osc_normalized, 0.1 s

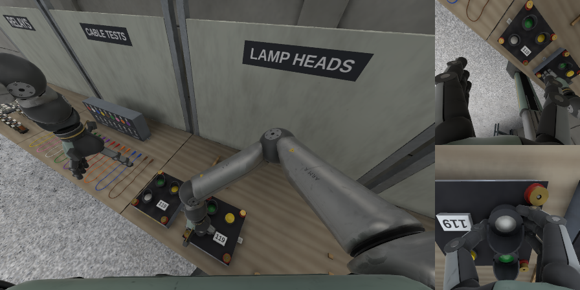R 311 71 78, 1 1 -100, 38 92 1, 51, tips 0 -38 144, 23 22 145, 0 31 144, -23 21 145. L 424 381 390, -1 0 -100, 17 -98 0, 126, tips 0 76 145, 23 -74 147, 0 -74 147, -23 -74 147. Base. Camera 131 0 801, 69 -1 -72, -1 -100 0

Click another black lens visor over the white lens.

[0.001, 0.000, 0.031, 0.000, 0.000, 0.000, 0.43, 0.000, 0.000, 0.000, 0.000, 0.000, 0.000, 0.000, 0.000, 0.000, 0.000, 0.000, 0.000, 0.003, 0.002, -0.002, 0.000, 0.000, 0.000, -1.00, 0.000, 0.000, 0.000, 0.000, 0.000, 0.000, 0.000, 0.000, 0.000, 0.000, 0.000, 0.000, 0.000, 0.000, 0.000]
